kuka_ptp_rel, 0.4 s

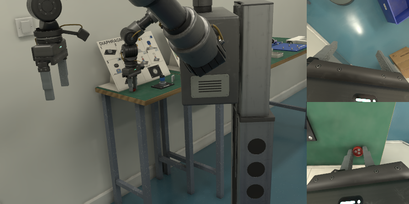R joints -49 111 15 99 -53 8 143, 392 -594 17, 0 0 -100, 49 87 0, 28. L joints 149 41 -135 112 -75 38 148, 453 358 315, 0 0 -100, 0 100 0, 110. Torso joints 680. Base. Camera 133 1213 563, 8 -94 -33, -100 -6 -7

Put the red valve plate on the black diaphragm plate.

R: PTP_REL {A1 9.45, A2 -3.86, A3 -3.00, A4 2.13, A5 -6.67, A6 -0.64, A7 2.18}
R: GRIP(0.0)
L: PTP_REL {A1 0.13, A2 0.08, A3 0.04, A4 0.19, A5 -0.03, A6 0.00, A7 0.11}
